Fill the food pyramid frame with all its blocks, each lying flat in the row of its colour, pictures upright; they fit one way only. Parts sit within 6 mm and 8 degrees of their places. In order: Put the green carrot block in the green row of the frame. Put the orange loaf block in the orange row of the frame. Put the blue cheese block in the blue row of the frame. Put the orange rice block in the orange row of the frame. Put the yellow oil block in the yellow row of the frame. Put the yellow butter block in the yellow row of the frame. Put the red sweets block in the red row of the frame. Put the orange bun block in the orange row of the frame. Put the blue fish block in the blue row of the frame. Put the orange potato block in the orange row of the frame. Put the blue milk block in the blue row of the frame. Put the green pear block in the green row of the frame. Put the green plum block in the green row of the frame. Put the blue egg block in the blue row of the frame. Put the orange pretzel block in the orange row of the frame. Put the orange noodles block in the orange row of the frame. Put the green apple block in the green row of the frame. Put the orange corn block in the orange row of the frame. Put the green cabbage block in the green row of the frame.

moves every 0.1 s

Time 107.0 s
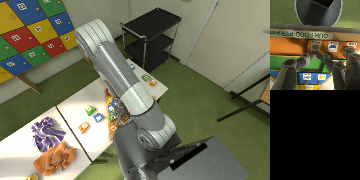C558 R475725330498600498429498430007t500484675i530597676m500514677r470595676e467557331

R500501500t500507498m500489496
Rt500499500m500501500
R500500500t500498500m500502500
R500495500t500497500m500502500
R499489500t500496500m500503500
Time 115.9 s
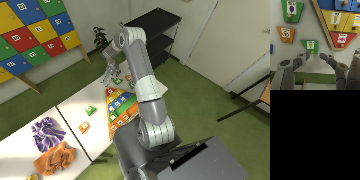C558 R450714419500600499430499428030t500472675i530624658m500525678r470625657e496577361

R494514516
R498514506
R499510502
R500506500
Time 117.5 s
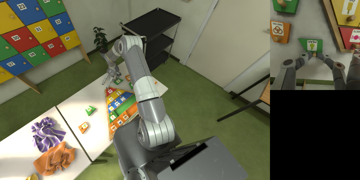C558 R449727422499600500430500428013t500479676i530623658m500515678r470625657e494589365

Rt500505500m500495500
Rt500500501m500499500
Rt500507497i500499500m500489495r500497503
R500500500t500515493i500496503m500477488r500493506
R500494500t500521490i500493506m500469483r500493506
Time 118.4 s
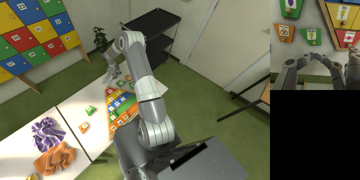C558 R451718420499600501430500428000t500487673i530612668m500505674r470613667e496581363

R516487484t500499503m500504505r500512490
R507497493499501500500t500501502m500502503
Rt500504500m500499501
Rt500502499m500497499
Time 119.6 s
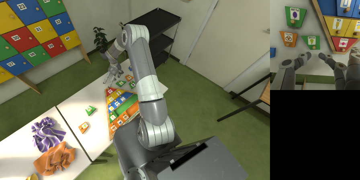C558 R456714416499600500431500427026t500474676i530618663m500524678r470623658e500574361

R504506498500496499500t500497500i500505496r500501499
R503512499500498499500i500505496r500501499
R501515499500499500500t500501500i500505496m500499500r500502498
R500512500i500505496
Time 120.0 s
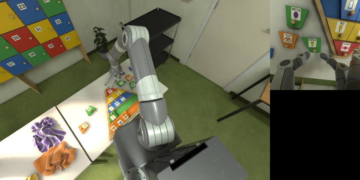C558 R457718415500600500435500424032t500471676i530622659m500527678r470623659e500577362

R501507500
hold
hold
R500505500t500502500m500498500r500502498
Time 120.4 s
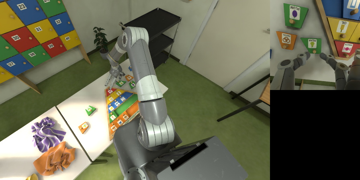C558 R458720415500600500435500424030t500472676i530625657m500526678r470623659e499578362

R500510501t500505500m500495500
R500514501t500505500m500495500
R500514500t500505500m500495500
R500511499t500505500m500495500
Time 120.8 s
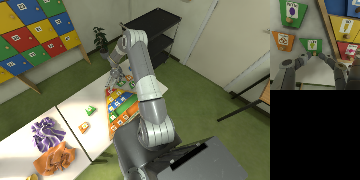C558 R457725415500600500434500424021t500477676i530625657m500521678r470622660e498582364

R500506500t500505500m500495500
Rt500505500m500495500
Rt500505500m500495500
R500500500t500505500m500494500
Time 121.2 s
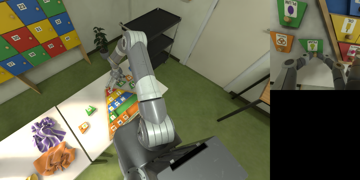C558 R457727415500600500434500424010t500482676i530625657m500515679r470622660e498583364

Rt500504498i500499501m500493497r500502498
Rt500511495i500495504m500481491r500499501
Rt500519491i500493506m500470484r500496504
R500499500t500521490i500493506m500469483r500493506
R500493500t500521490i500492506m500468483r500491507
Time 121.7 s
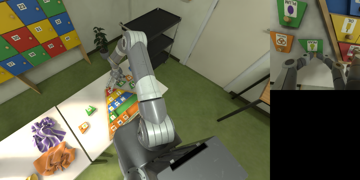C558 R458727415500600500434500424007t500484675i530619662m500514678r470618663e498583364

R500485499i500492506r500492506
R503477496i500492506r500494504
R509473491i500492505
R521475480499502500500i500492505r500497502
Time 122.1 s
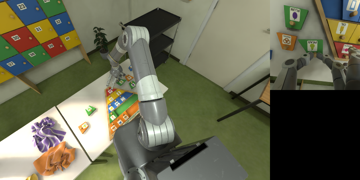C558 R459718413500600501435500424007t500484675i530609669m500514678r470609669e501575361

R532482468499503500500i500494504r500495503
R539490460499503500500i500493504r500495503
R543497456499503500500i500496502
R544500455499503500500i500498501r500497502
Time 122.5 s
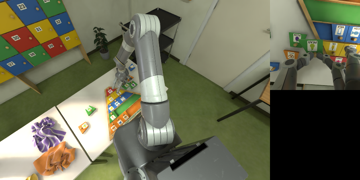C558 R475713397499600500431500428007t500484675i530601674m500514678r470604672e509561354

R543500456499503500500i500498501r500497502
R540501459499503500500
R535504463499503500500r500500499
R524510475
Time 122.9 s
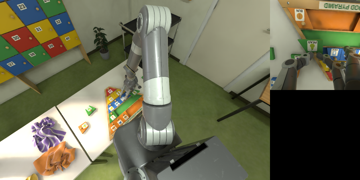C558 R493714379499600500428499431007t500484675i530599675m500514678r470601674e515553349

R513516487i500499500r500500499
R504516495r500495502
R501513499i500499500r500493503
R500506501i500497501r500494503
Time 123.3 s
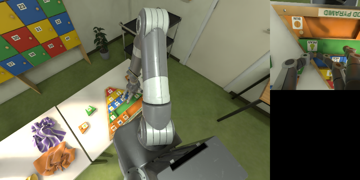C558 R496720376499600499428499431007t500484675i530598675m500514678r470598675e514557352

R500502500
R500500500
hold
R500500500499501500500
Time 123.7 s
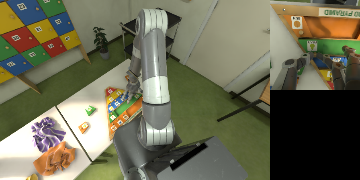C558 R496721376499600499428499431007t500484675i530596676m500514678r470595676e514557352

R501500501499502500500
R502501502500502500500
R501503501
R500505501
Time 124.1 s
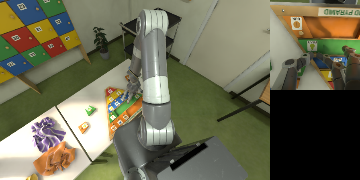C558 R497722376499600499426498433007t500484675i530596676m500514678r470595676e514558353

R500505501
R500505500
R500505499
R501505500
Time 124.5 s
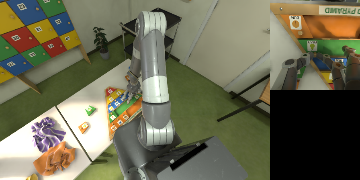C558 R497724376499600499426498433007t500484675i530596676m500514678r470595676e513560354

R501503501
hold
hold
R500500500t500517492m500472486
R500501500t500507497m500488495
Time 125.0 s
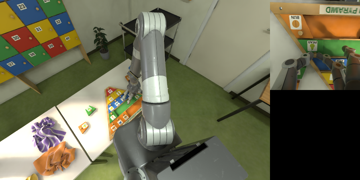C558 R497725376499600499426498433007t500484675i530596676m500514678r470595676e513561355

Rt500499500m500501500
Rt500498500m500502500
R500495500t500497500m500503500
R500488500t500496500m500503500
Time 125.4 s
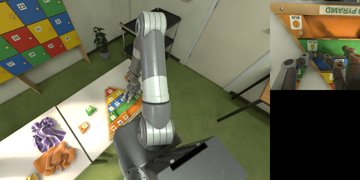C558 R497723376499600499426498433013t500481675i530596676m500517678r470595676e514560354

R499480504t500490500i500512494m500510500r500512494
R498477510t500492500i500519489m500508500r500519489
R496479525i500522486m500506500r500519489
R493485539i500516489r500516489
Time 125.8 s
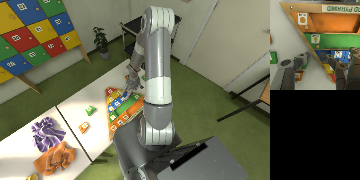C558 R496714384499600499426499433029t500473675i530615664m500525678r470614666e518555351

R491492550500501500500i500511491r500512491
R490498554501501499500i500506495r500508493
R490502551
R491504545i500502498r500502498
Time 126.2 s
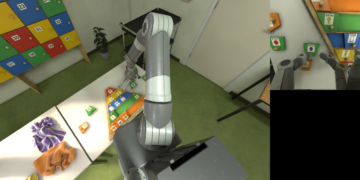C558 R492713406500600499426499433030t500473675i530624658m500525678r470621661e520563356

R495509530i500501499r500505496
R497514516r500505496
R498514506r500503497
R500511501
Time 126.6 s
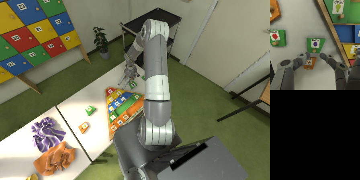C558 R490719413500600499426499433030t500473675i530624657m500525678r470623658e519571361

R501506500r500501499
Rr500503497
hold
hold
R500504500t500504501m500495500r500502498
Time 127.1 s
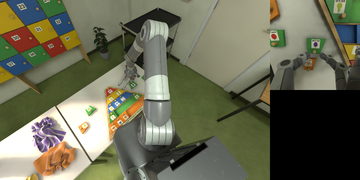C558 R490720413500600500426500433029t500473675i530624657m500525678r470622659e519572362

R500510500
R500514500t500504500m500495500
R500514501t500506500m500494500
R500510500t500506500m500495500
